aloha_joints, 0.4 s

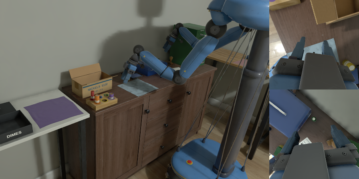R joints 2 42 74 19 -99 -44, 716 -167 965, 29 32 -90, 74 -67 0, 94. L joints 24 19 101 -15 -101 35, 525 476 888, 17 35 -92, 90 -43 0, 51. Torso joints 637. Base. Camera -543 1422 1511, 64 -63 -44, -67 -73 7
[0.419, 0.328, 1.759, -0.264, -1.768, 0.619, 0.54, 0.039, 0.739, 1.297, 0.339, -1.729, -0.769, 1.00, 0.637, 0.000, 0.000, 0.000]

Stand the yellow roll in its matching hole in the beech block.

[0.198, 0.444, 1.568, -0.372, -1.817, 1.014, 0.59, 0.039, 0.739, 1.296, 0.340, -1.729, -0.769, 1.00, 0.637, 0.000, 0.000, 0.000]
